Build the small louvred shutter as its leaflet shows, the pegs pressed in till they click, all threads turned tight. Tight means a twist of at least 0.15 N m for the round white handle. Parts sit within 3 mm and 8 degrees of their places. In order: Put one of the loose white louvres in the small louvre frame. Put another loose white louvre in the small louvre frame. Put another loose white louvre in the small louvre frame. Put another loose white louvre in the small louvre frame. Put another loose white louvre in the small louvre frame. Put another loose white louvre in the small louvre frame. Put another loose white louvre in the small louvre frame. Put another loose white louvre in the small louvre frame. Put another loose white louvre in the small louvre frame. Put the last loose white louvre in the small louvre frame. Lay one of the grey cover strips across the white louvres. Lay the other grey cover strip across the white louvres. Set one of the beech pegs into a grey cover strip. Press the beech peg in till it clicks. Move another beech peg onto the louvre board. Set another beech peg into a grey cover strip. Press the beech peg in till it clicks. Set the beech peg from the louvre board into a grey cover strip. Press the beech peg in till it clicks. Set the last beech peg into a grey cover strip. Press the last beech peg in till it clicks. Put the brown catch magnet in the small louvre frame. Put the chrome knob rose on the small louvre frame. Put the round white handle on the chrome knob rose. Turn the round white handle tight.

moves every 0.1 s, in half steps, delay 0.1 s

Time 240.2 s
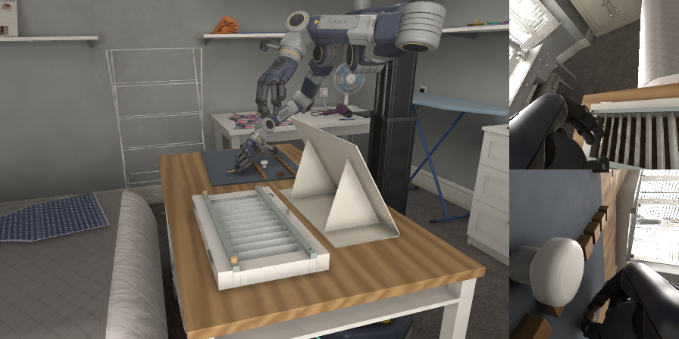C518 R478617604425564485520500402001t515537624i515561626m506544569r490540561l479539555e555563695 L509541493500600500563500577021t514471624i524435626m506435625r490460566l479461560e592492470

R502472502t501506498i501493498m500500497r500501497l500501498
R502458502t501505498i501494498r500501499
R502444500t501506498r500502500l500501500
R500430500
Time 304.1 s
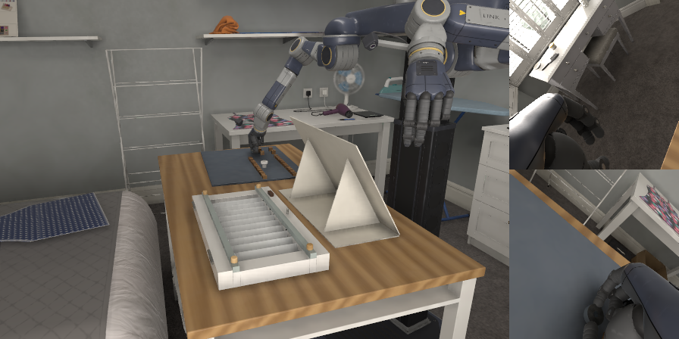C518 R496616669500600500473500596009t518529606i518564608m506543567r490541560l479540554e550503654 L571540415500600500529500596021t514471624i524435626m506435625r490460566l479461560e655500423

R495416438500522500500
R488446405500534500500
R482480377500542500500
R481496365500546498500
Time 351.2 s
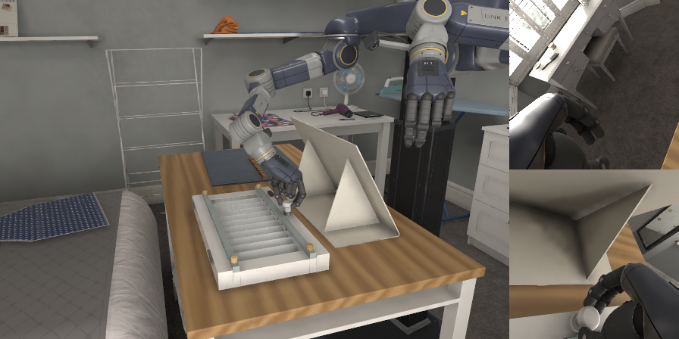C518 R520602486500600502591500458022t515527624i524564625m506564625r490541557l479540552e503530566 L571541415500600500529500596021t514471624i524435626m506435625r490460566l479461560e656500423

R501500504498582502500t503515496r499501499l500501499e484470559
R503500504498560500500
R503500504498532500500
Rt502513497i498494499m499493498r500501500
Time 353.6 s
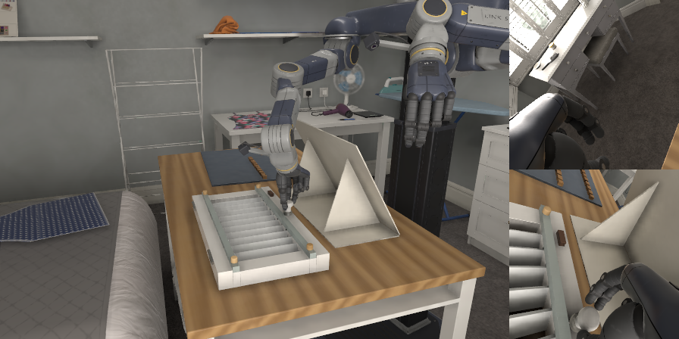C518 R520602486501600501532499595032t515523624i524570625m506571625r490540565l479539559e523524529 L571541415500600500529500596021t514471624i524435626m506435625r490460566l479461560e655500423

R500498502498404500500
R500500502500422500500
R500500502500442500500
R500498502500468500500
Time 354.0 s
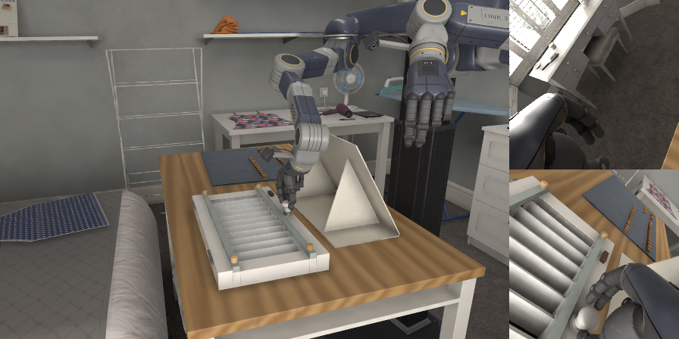C518 R520602486500600501467499594032t515523624i524570625m506571625r490540566l478539559e522519528 L571541415500600500529500596021t514471624i524435626m506435625r490460566l479461560e655500423

hold
hold
Rt500504500i500496500m500495500
Ri500495500
R503500504500502500500t500504500i500495500m500495500
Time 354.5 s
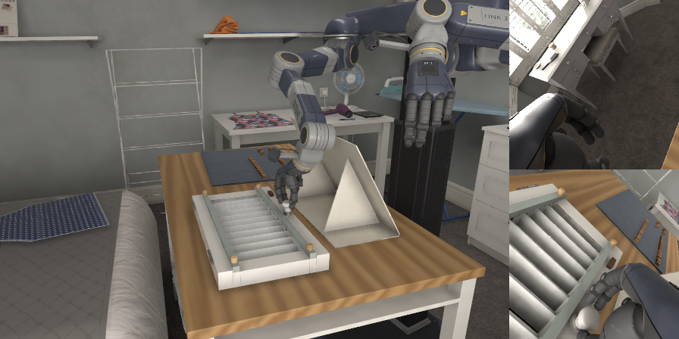C518 R520602486500600501459499591030t515524624i524569625m506569625r490540566l478539559e522517528 L571541415500600500529500596021t514471624i524435626m506435625r490460566l479461560e655500423

R503500504500506500500t500499500i500495500m500495500
R501498504498520500500i500495500m500494500
R501498504498538500500t500504499i500499499m500499499
R502500502500566500500t501512498i499498499m500497498r500500498l501500499
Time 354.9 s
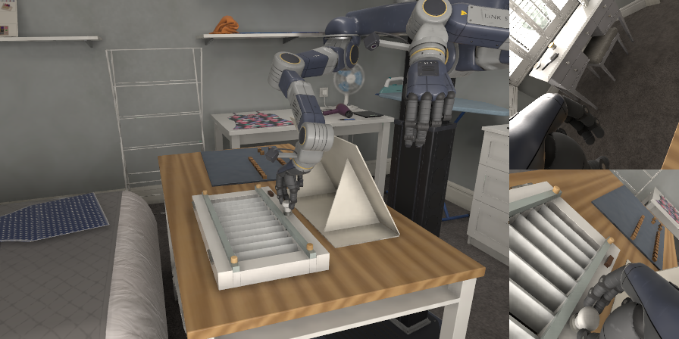C518 R520602486500600501465499594025t515524624i524564626m507564626r490540566l478539559e522518528 L571541415500600500529500596021t514471624i524435626m506435625r490460566l479461560e655500423

R502500502500588500500t501517496i499496498m499495497r500500497l501500497
R500500502500598502500t502515496i499494498r500500497
R501500504500600502500t502515496i499493498m499493497r500500497l501500497
R501500506500600500500m500493497r500500497
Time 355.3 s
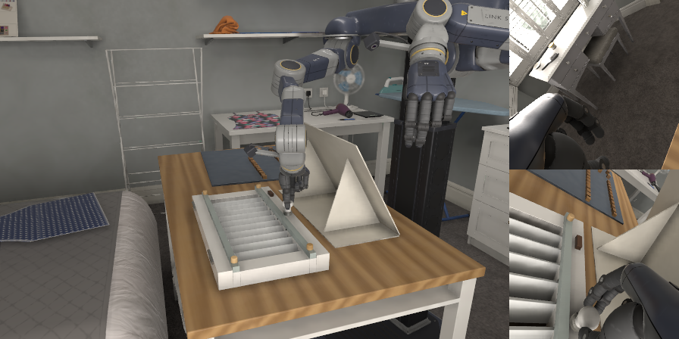C518 R520602486500600501526499597022t514528624i524564625m506564625r490540563l479539557e524523528 L571541415500600500529500596021t514471624i524435626m506435625r490460566l479461560e655500423

R501500504498600500500r500500497l501501498
R501500504498600500500r500500497l500500498
R501500504500600500500
R501500504500600500500t503515496r500501497l500500498
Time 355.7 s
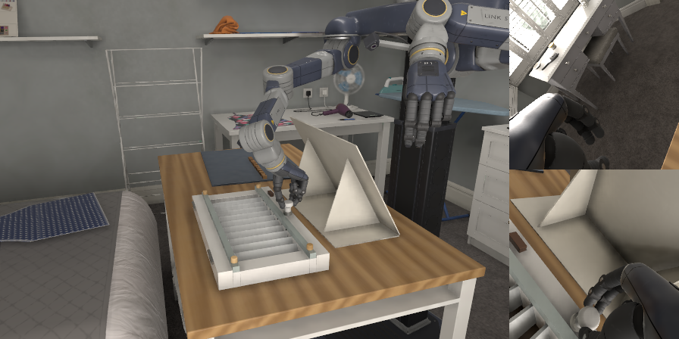C518 R520602486500600501586500551021t514528624i524564625m506564625r490540560l479540554e515527538 L571541415500600500529500596021t514471624i524435626m506435625r490460566l479461560e655500423

R501500504498600502500
R501500504498600502500
R501500504498600500500r499501499l500501499
R501500504498600500500
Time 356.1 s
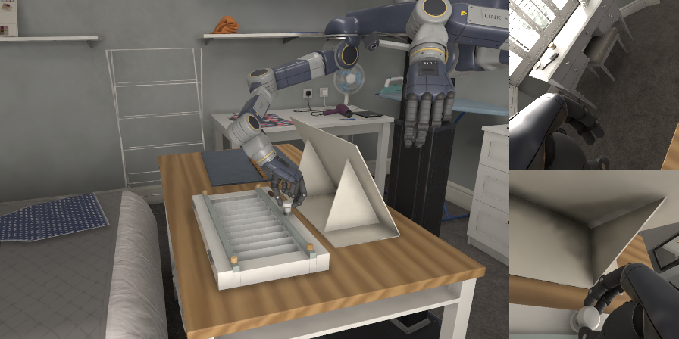C518 R520602486500600502597501476021t515528624i524564625m506564625r490541557l479540552e504530560 L571541415500600500529500596021t514471624i524435626m506435625r490460566l479461560e656500423

R501500504498598502500
R501500504498580502500i498492498r500502499l500501500e485470561
R503500504498558500500
R503500504498532500500
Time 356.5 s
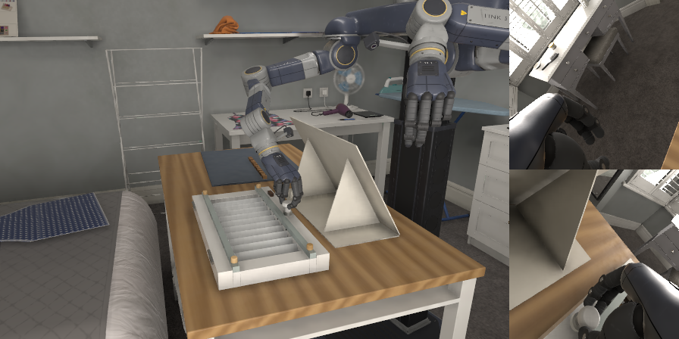C518 R520602486500600501558501419021t515528624i524564625m506564625r490542556l478541551e500527578 L571541415500600500529500596021t514471624i524435626m506435625r490460566l479461560e656500423

Rt503512497i499493498m500495498
Rt502510498i499495499m500496499
R503500504500500500500
hold
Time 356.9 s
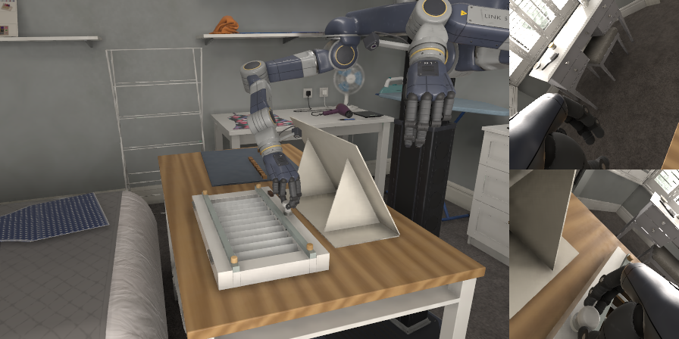C518 R520602486501600501546500411022t515528624i523565625m506564625r490543556l478541551e499525580 L571541415500600500529500596021t514471624i524435626m506435625r490460566l479461560e656500423

Rt502512497i499493498m500495498
Rt502509498i499495499m500496499
R503500504500498502500t501503500i500498500m500499500
R503500504500492502500t500499500i500501500m500501500
R503500504500474500500t500498500i500502500m500502500
R503500504500452500500t500497500i500503500m500503500
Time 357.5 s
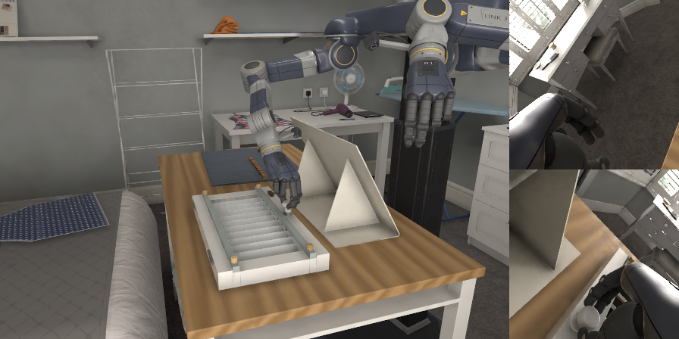C518 R520602486500600501550501414025t515526625i523566626m506565625r490543556l478541551e499525580 L571541415500600500529500596021t514471624i524435626m506435625r490460566l479461560e656500423

R500500502500428500500t500496500i500504500m500503500
R500500502500410498500t500498500i500503500
R502500502500402498500
R500498502500402500500m500501500r500498504l500499502
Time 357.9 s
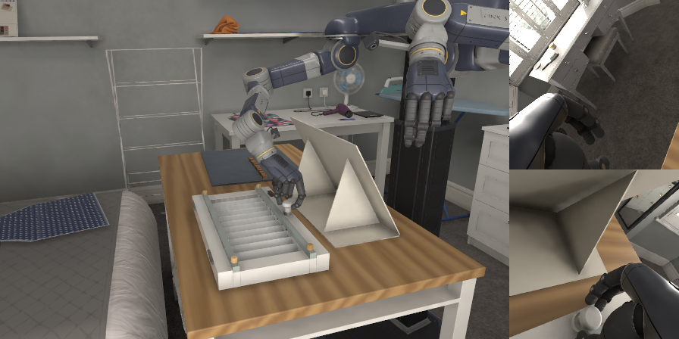C518 R520603486501600501590500456031t515523624i523570626m506569625r490543556l478541551e502530570 L571541415500600500529500596021t514471624i524435626m506435625r490460566l479461560e656500423

R500498502500402500500m500501500r500499503l501498505
R500496502500400500500r500498506l500499504
R500498502500400502500r500499504
R500498502500400502500r500500504l500500502
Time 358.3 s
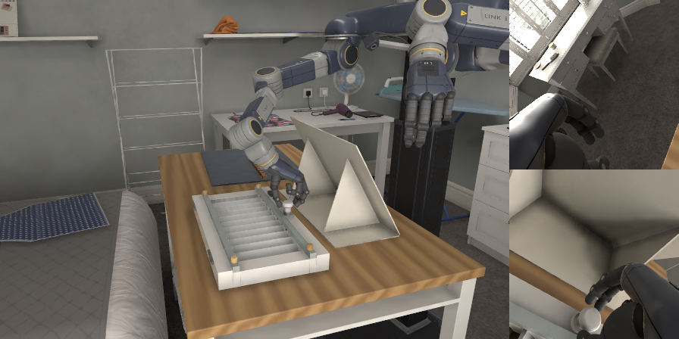C518 R520602486501600501595499530032t515523624i523570626m506570625r490541561l478540556e510528547 L571541415500600500529500596021t514471624i524435626m506435625r490460566l479461560e656500423

R501498504500400502500r500500502
R499498504500402502500r500500502l501500502
R498498502500402500500r500500502
R498498502500400500500r500500502l501500502
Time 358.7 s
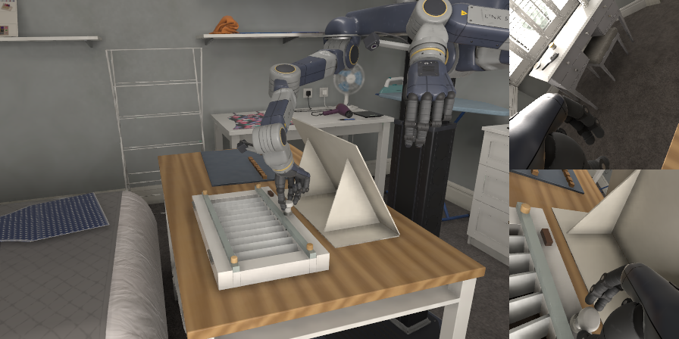C518 R520602486501600501549499587032t515523624i523570626m506570625r490541564l478540558e521525531 L571541415500600500529500596021t514471624i524435626m506435625r490460566l479461560e656500423

R498498502498400502500r500499501
R500498502498404502500r500499501
R501498504500422500500
R501498504502442500500l500499500
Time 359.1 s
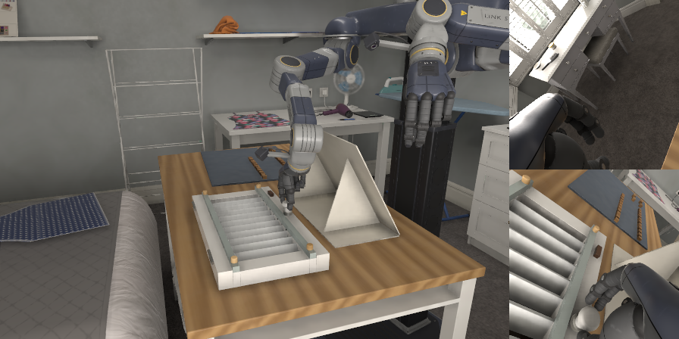C518 R520602486500600500477500597032t515523624i523570626m506570625r490540566l479540559e523520528 L571541415500600500529500596021t514471624i524435626m506435625r490460566l479461560e655500423

R500498502500468500500
R500500502
hold
hold
Rt500505500i500495500m500495500
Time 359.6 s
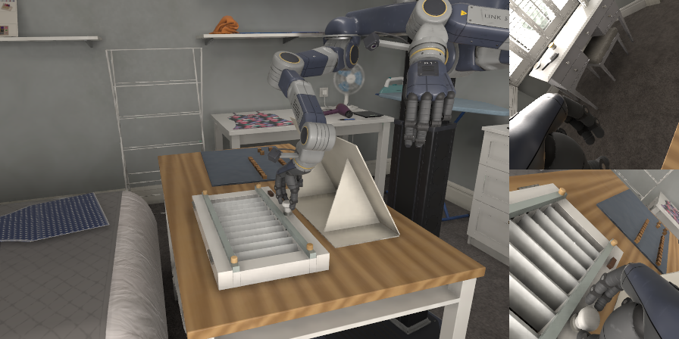C518 R520602486500600501458499591032t515523624i523570626m506570625r490540566l479539559e522517528 L571541415500600500529500596021t514471624i524435626m506435625r490460566l479461560e655500423

R503498504i500494500
R503498504500502500500t500505500i500494500m500495500
R501498504500506500500t500499500i500494500m500495500
R501498504500520500500i500499500m500494500
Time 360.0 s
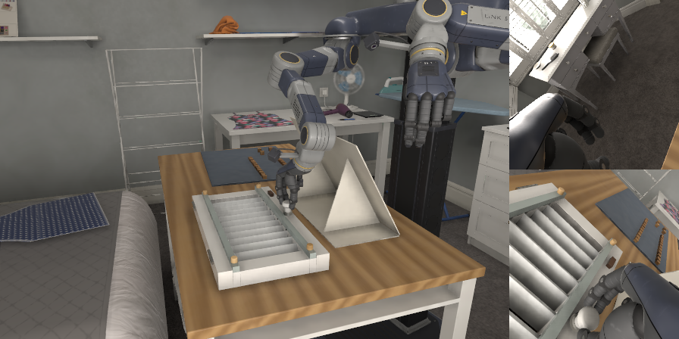C518 R520602486500600501460499592025t515525625i524565626m506564626r490540566l479539559e522517528 L571541415500600500529500596021t514471624i524435626m506435625r490460566l479461560e655500423

R500500502500538500500t500506499i500497499m500498499
R502500502500566500500t501514497i499495498m500498498r500501498l500501499
R502500502500588502500t502519495i499492497m500495496r500500497l501500497
R502500502500598502500t503519495m500492497r500500497l501501497
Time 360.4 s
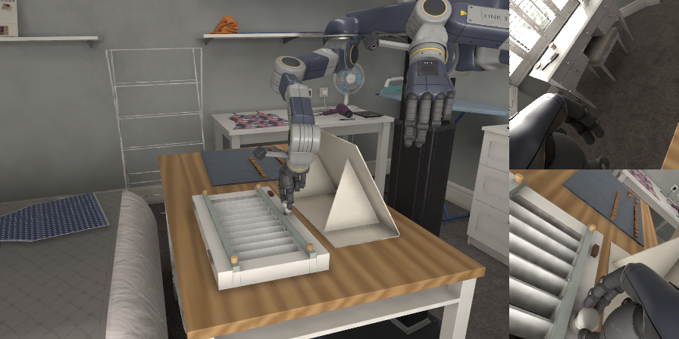C518 R520602486500600501498499600023t514526625i524563626m506564625r490540565l478539559e523520527 L571541415500600500529500596021t514471624i524435626m506435625r490460566l479461560e655500423

R503500504498600500500i499491497r500500497
R501500504498600500500t503516495r500500497l501500498
R501500504500600500500t502517495r500500497l500500498
R501500504500600500500r500500497l500500498
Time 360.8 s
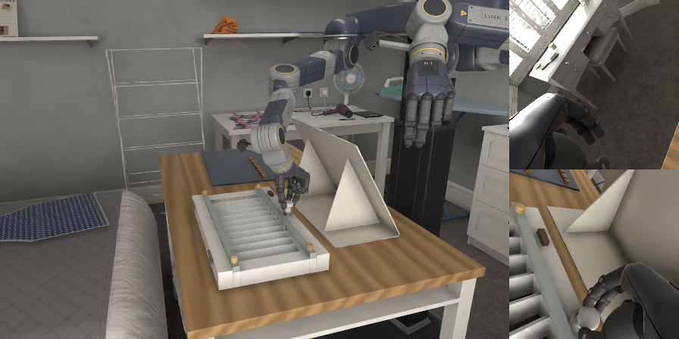C518 R520602486500600501568499573021t515527624i525563625m506564625r490540561l479540555e521525531 L571541415500600500529500596021t514471624i524435626m506435625r490460566l479461560e655500423

R501500504500600502500
R501500504500600502500t503517496r500501497l500501498
R501500504498600500500
R501500504498600500500
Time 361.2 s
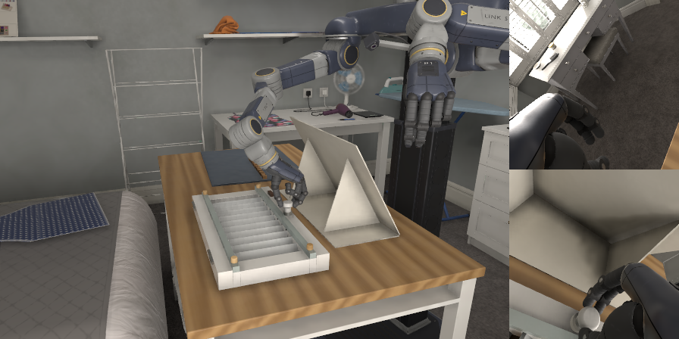C518 R520602486500600502600500505021t514527624i525563625m506564625r490541558l479540553e509528548 L571541415500600500529500596021t514471624i524435626m506435625r490460566l479461560e656500423

R501500504498600502500t504517496r499501499l500501499
R501500504500600502500
R501500504500596502500
R501500504498580502500t504517495m499492497r500501499l500500499
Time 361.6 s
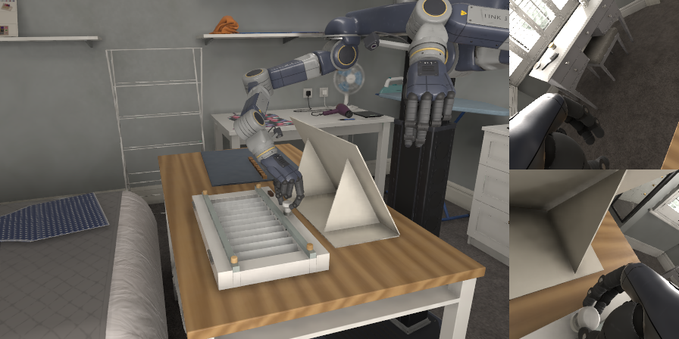C518 R520602486501600502575501434021t515527625i525563625m506564625r490542557l478542552e502530571 L571541415500600500529500596021t514471624i524435626m506435625r490460566l479461560e656500423

R501500506498560500500e489468534
R503500504498532500500
R503500504
hold
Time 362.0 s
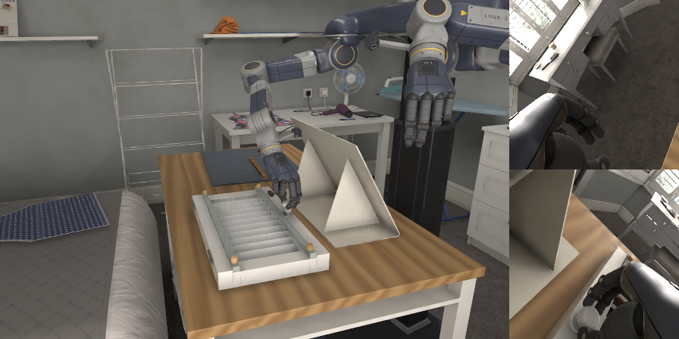C518 R520602486501600501546500411021t516527625i525564625m506563625r490542556l478541551e500525580 L571541415500600500529500596021t514471624i524435626m506435625r490460566l479461560e656500423

R503500504500500500500
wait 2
R503500504500498502500t502513497i498493498m500494498
R503500504500492502500t501504499i499498499m500498499
R503500504500474500500t500499500i500501500m500501500
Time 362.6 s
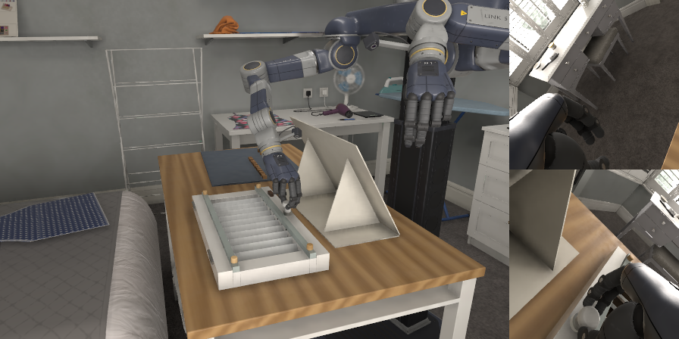C518 R520602486500600501546500411021t516527625i525564625m505563625r490542556l478541551e499525580 L571541415500600500529500596021t514471624i524435626m506435625r490460566l479461560e656500423

R503500504500452500500t500498500i501502500m500502500
R501500504500428500500t500497500i501503500m500503500
R501500504500410500500t500496500i500504500m500504500
R500498502500402498500t500497500i499504500m500505500r500500503l501499504
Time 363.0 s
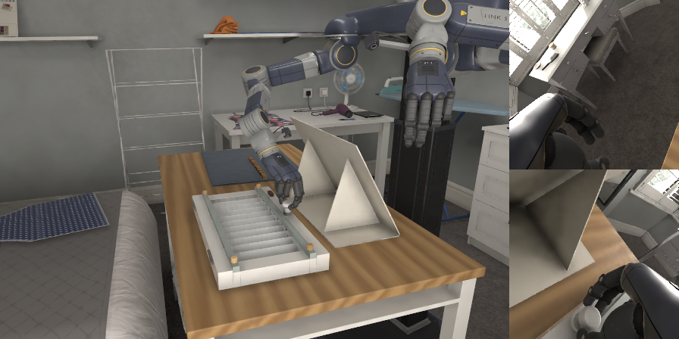C518 R520603486500600501580501440028t516524625i525567625m505567625r490542556l478541551e502530570 L571541415500600500529500596021t514471624i524435626m506435625r490460566l479461560e656500423

R502498502500400498500t499499500m501504500r500499504l500499503
R502498502500400500500m501501500r500500505l501498506
R500498502500402502500r500500504l500500503
R499498504500402502500t500501500r500500503l500500503
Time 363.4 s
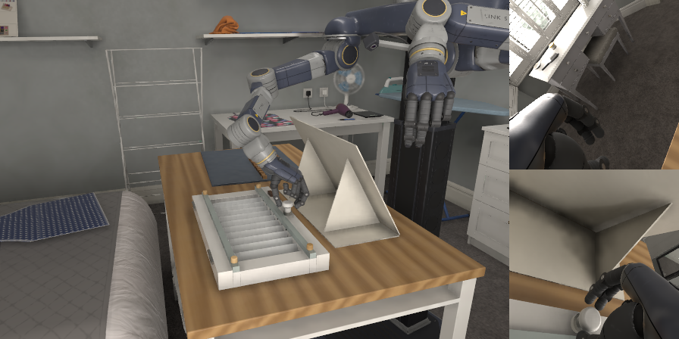C518 R521603486501600500600499502033t515522625i524570625m506571626r490542560l478540555e507529552 L571541415500600500529500596021t514471624i524435626m506435625r490460566l479461560e656500423

R501498504500400500500r500500502l500500502
R500498502500400500500r500500502
R498498502500402502500
R498498502500402502500r500499501l501500501
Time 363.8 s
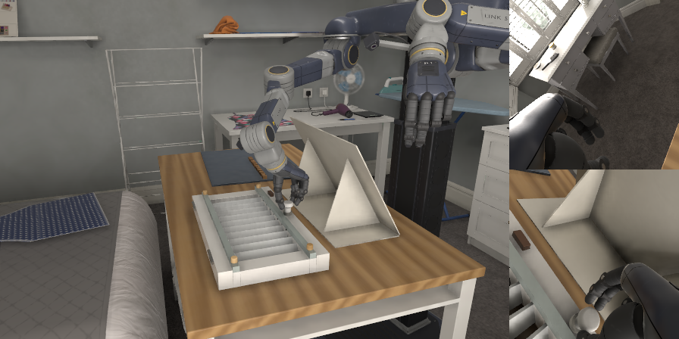C518 R521603486502600500571499570032t515523625i524570625m506570625r490542564l478540558e519526533 L571541415500600500529500596021t514471624i524435626m506435625r490460566l479461560e656500423

R499498504500400502500r500499501
R499498504498400502500
R498498502498404500500r500499501
R500498502500422500500
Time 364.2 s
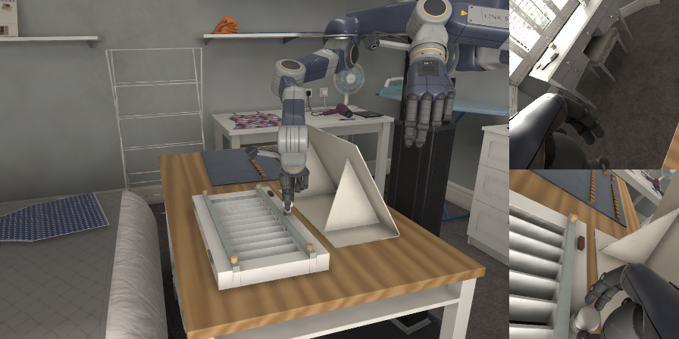C518 R520602486500600500503500600032t515523625i524570625m506570625r490541565l479540559e523521527 L571541415500600500529500596021t514471624i524435626m506435625r490460566l479461560e655500423

R502498502500442500500
R501500504500468500500
R501500504l500499500
hold
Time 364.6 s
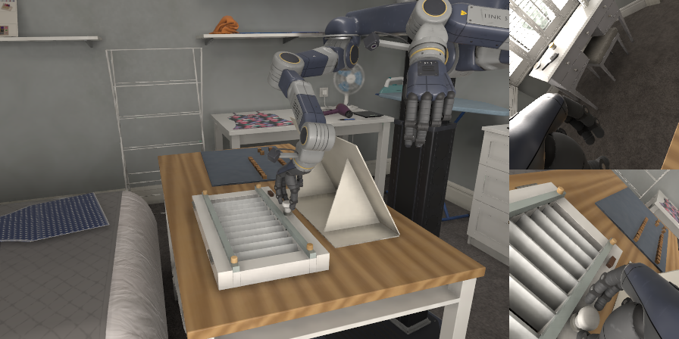C518 R520602486500600501458500591032t515523625i524570625m506570625r490540566l479540559e522517528 L571541415500600500529500596021t514471624i524435626m506435625r490460566l479461560e655500423

hold
Rt500506500i499495500m500495500
hold
R500498502500502500500t500506500i500495500m500494500
R501498504500506500500t500500499i500495500m500494500
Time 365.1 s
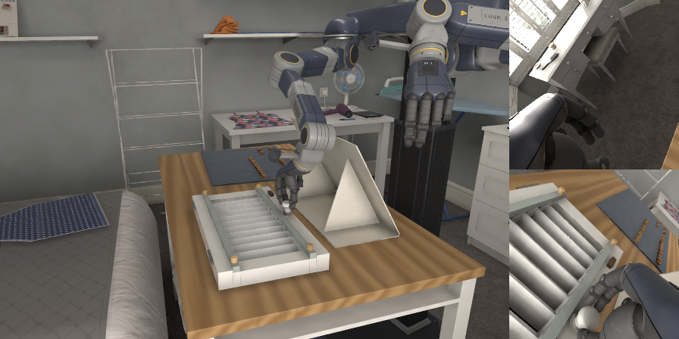C518 R520602486500600501459500591026t515526625i523567626m506567626r490540566l479539559e522517528 L571541415500600500529500596021t514471624i524435626m506435625r490460566l479461560e655500423

R501498504500520500500t500503499i500499500m500499500
R501500504500538500500t501510498i499497499m500497498r500500499
R502500502500564502500t502517496i499495498m500495497r500500497l501500498
R500498502500588502500t503519495i499493498m500493497
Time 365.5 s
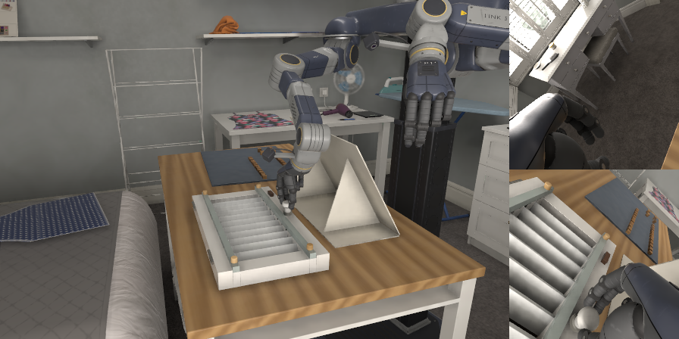C518 R520602486500600501474499596024t514526625i524565626m506564626r490540566l479539559e523519528 L571541415500600500529500596021t514471624i524435626m506435625r490460566l479461560e655500423

R501500504500600500500r500500497l501501497
R501500504500600500500i499492498r500500497
R501500504498600500500m499493497r500500497l501500498
R501500506498600502500r500500497l500500498
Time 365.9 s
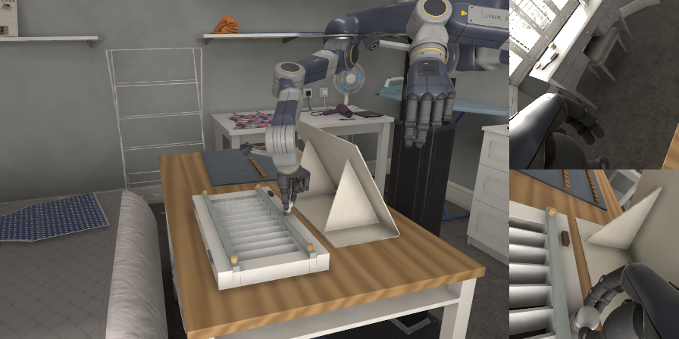C518 R520602486500600501544499590022t514528624i524565625m507564625r490540562l479539556e523525528 L571541415500600500529500596021t514471624i524435626m506435625r490460566l479461560e655500423

R501500506500600500500
R501500504500600500500r500501497l500500498
R501500504498600500500
R501500504498602500500t504518495l500501498
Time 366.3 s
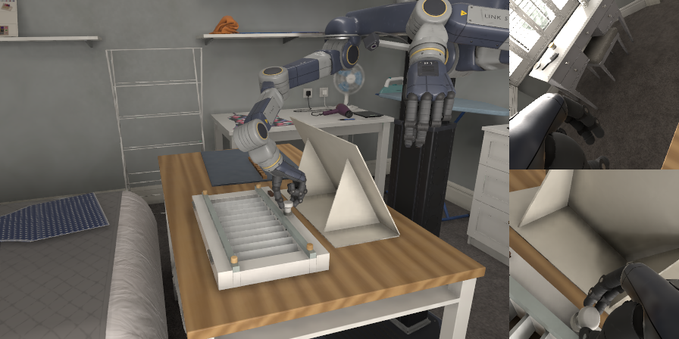C518 R520602486500600502594499534021t514528624i524564625m506564625r490540559l479539554e512528542 L571541415500600500529500596021t514471624i524435626m506435625r490460566l479461560e655500423

R501500504498602500500
R501500504498600502500r499501499
R501500504500600502500
R503500504498598500500t504517495i498491497r500501499l500501499e480484586
